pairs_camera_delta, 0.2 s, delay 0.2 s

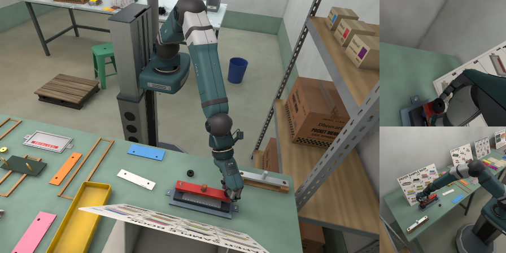R 126 215 732, -7 73 69, 36 66 -66, 20, tips 15 22 125, 15 71 125, 6 44 74. Base. Camera 740, 7 -73 -68

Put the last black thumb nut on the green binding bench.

position x=+0 y=-1 z=+0 rotation rx=-0.1 ry=-0.2 rz=-0.1 grip=-7 thumb thumb_x=+0 thumb_y=+6 thumb_z=+0 index index_x=+0 index_y=-4 index_z=+0 middle middle_x=+0 middle_y=+0 middle_z=+0 | base forward=+0 left=+0 turn_left=+0.0
